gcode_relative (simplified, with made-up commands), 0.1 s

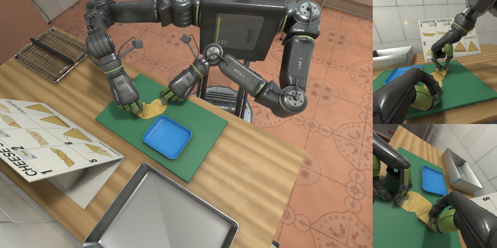R 423 -316 46, -1 0 -100, 77 64 -1, 4, tips 15 37 124, 23 56 126, 6 57 125, -10 40 66, -22 39 60. L 345 -230 29, 6 -62 -79, -93 26 -28, 2, tips 15 -38 123, 24 -55 124, 6 -55 124, -10 -41 61, -22 -40 55. Base. Camera 753 -46 632, -44 -12 -89, -19 98 -4

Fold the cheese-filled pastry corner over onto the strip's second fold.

T1 G91 G1 X-0.2 Y0.4 Z-2.7 A0.0 B0.0 C0.0 S4.2
T2 G91 G1 X0.0 Y0.0 Z0.0 A0.0 B0.0 C0.0 S2.4
